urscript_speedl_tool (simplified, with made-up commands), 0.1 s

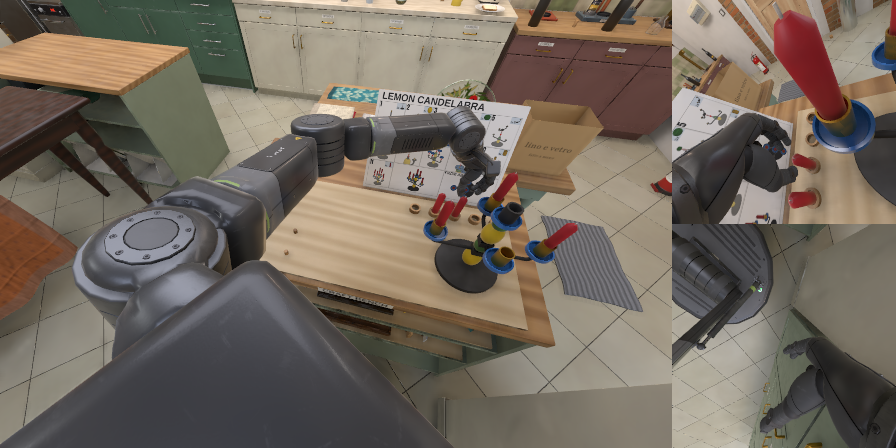R 245 716 -246, -47 48 -74, 42 86 30, 96, tips 15 -12 123, 24 105 124, 6 106 125, -10 40 66, -21 39 60. L 365 493 481, 0 100 0, -96 0 -27, 31, tips 15 -24 124, 24 -70 125, 6 -70 125, -10 -40 66, -22 -39 60. Base. Head 44 53. Camera 1451, 0 80 60, 100 0 0

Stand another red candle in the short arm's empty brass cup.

right: speedl(in_tool([0.000, 0.000, 0.000, 0.00, 0.00, 0.00]), a=5)
right: rq_move(0)
right: set_thumb([0.000, 0.000, 0.000])
right: set_index([0.000, 0.000, 0.000])
right: set_middle([0.000, 0.000, 0.000])
right: set_ring([0.000, 0.000, 0.000])
right: set_little([0.000, 0.000, 0.000])
left: speedl(in_tool([-0.003, 0.007, 0.130, -0.01, 0.08, 0.00]), a=5)
left: rq_move(184)
left: set_thumb([0.000, 0.039, 0.010])
left: set_index([0.000, 0.000, 0.000])
left: set_middle([0.000, -0.009, 0.010])
left: set_ring([-0.009, 0.002, 0.005])
left: set_little([0.010, 0.000, 0.010])
set_base([0.000, 0.000, 0.00])
set_head([0.00, 0.00])
